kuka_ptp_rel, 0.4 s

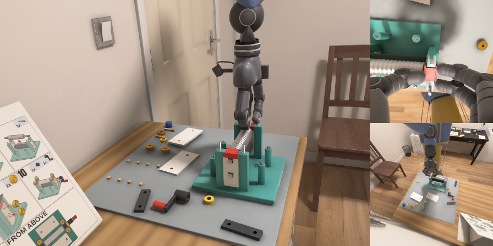R joints 115 27 -124 117 -60 10 -72, 665 -105 116, -1 1 -100, -38 -93 0, 17, tips 0 -21 159, 15 18 161, -15 18 161. Torso joints 713. Camera 778 612 429, 7 -92 -38, -100 -4 -8

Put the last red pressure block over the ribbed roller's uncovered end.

GRIP(38.7)
SET_thumb({thumb_x 0.0, thumb_y -10.9, thumb_z 1.3})
SET_index({index_x 0.0, index_y 7.8, index_z 0.0})
SET_middle({middle_x 0.0, middle_y 7.8, middle_z 0.0})
